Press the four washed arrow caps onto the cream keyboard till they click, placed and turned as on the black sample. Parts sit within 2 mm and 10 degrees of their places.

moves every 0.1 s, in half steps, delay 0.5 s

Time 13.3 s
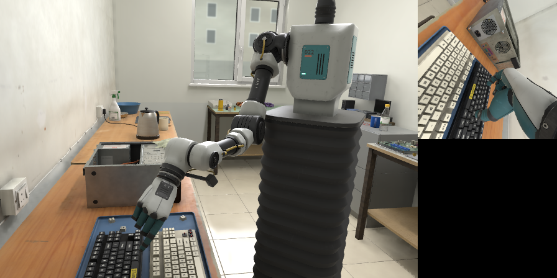C514 R469604428463593504488499401039t515509624i515582625m506544575r490540566l479539559e538557511

R524524627491534481500t501508498i501490498m500500499r500500499l500500499
R524526625490536482500t500503500i500498500m500500499r499500500l501500500
R525528623490534482500t501509498i501492498m500500499r500500499l500500499
R522528616491532485500t501520494i502482494m500500497r500500497l500500498
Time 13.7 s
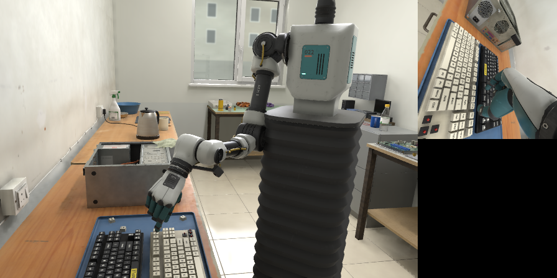C514 R474608453478597508464499407020t515521624i515569625m506544575r490540566l479539559e544565532

R520528601491528487500t499498501i499504501m500500501r500500501l500500501
R513526572493520490500
R510524546496514494500r500500502
R504514520
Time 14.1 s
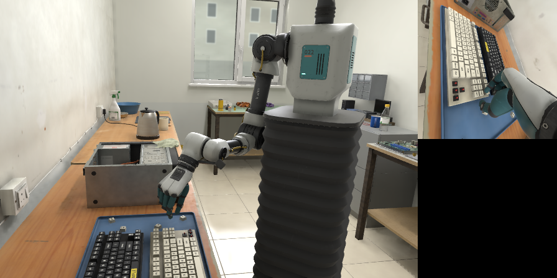C514 R479613475490599505446499416011t516528624i516564625m506544574r490540566l479539559e547567558

hold
hold
hold
hold
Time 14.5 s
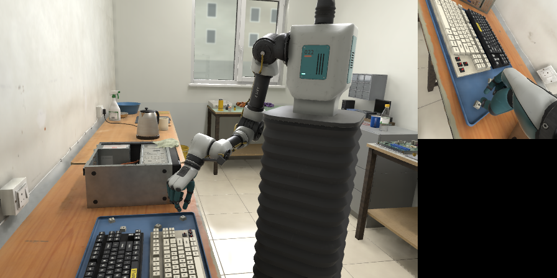C514 R483619494499600500431499427011t515528624i515566625m506544574r490540566l479539560e547563575

hold
R502496496
hold
hold
